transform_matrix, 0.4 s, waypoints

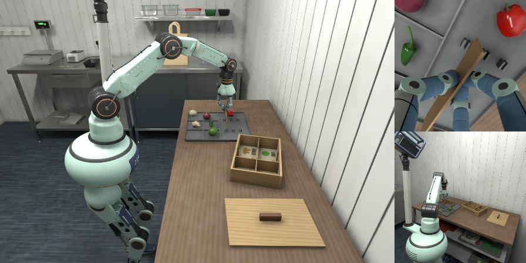R 547 297 94, 0 -1 -100, 100 -3 0, 0, tips 0 -9 146, 6 5 146, -5 4 146. Base. Camera 405 -1005 673, -1 87 -49, 100 1 -1
matrix: 0.028 1.000 0.004 0.547 1.000 -0.028 -0.005 0.297 -0.005 0.004 -1.000 0.094; gripper: 0.000; thumb: 0.000 -0.009 0.146; index: 0.006 0.005 0.146; middle: -0.005 0.004 0.146
base: 0.000 0.000 0.000

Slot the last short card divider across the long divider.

matrix: -0.187 0.982 -0.007 0.558 0.982 0.187 -0.011 0.247 -0.010 -0.009 -1.000 0.134; gripper: 0.005; thumb: 0.000 0.006 0.138; index: -0.011 -0.006 0.134; middle: 0.011 -0.007 0.133
base: 0.000 0.000 0.001
